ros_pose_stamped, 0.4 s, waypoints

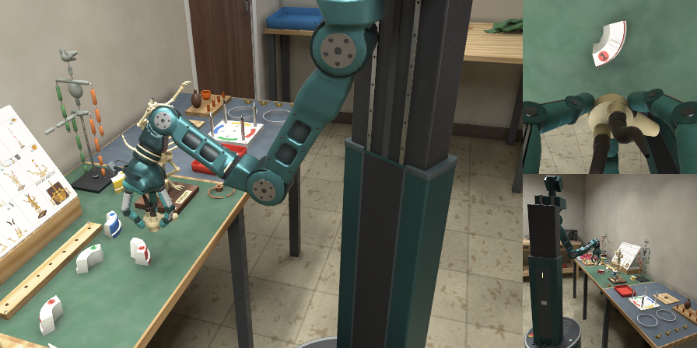R 350 -340 915, 0 0 -100, -99 11 0, 40, tips 0 -26 152, 25 14 152, -27 15 152. Base. Camera 762 598 1592, -54 -68 -50, -76 64 -4
pose: {position: {x: 0.3498, y: -0.3400, z: 0.9149}, orientation: {x: -0.667, y: 0.745, z: -0.002, w: 0.001}}
gripper: {position: 0.0403}
thumb: {thumb_x: 0.0000, thumb_y: -0.0261, thumb_z: 0.1524}
index: {index_x: 0.0247, index_y: 0.0142, index_z: 0.1524}
middle: {middle_x: -0.0267, middle_y: 0.0154, middle_z: 0.1521}
base: {forward: 0.0000, left: 0.0000, turn_left: 0.000}

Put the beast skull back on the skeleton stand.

pose: {position: {x: 0.3393, y: -0.3834, z: 1.0149}, orientation: {x: -0.575, y: 0.818, z: 0.000, w: -0.002}}
gripper: {position: 0.0253}
thumb: {thumb_x: 0.0000, thumb_y: -0.0133, thumb_z: 0.1474}
index: {index_x: 0.0083, index_y: 0.0053, index_z: 0.1450}
middle: {middle_x: -0.0103, middle_y: 0.0065, middle_z: 0.1456}
